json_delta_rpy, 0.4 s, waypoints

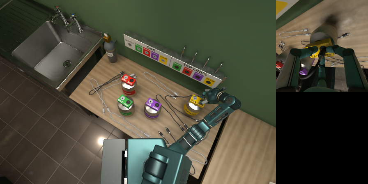R 421 407 235, -29 12 -95, 10 -98 -16, 27, tips 0 -22 151, 20 11 150, -19 11 151. Base. Camera -7 9 1293, -2 41 -91, 100 -1 -2

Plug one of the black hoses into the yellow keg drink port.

{"arm": {"position": {"x": 8.1, "y": -3.0, "z": 139.9}, "grip": 0.26, "thumb": {"thumb_x": 0.0, "thumb_y": -5.2, "thumb_z": 1.3}, "index": {"index_x": 4.7, "index_y": 2.9, "index_z": 2.6}, "middle": {"middle_x": -4.8, "middle_y": 2.7, "middle_z": 0.6}}, "base": {"forward": -0.1, "left": 0.0, "turn_left": 0.0}}
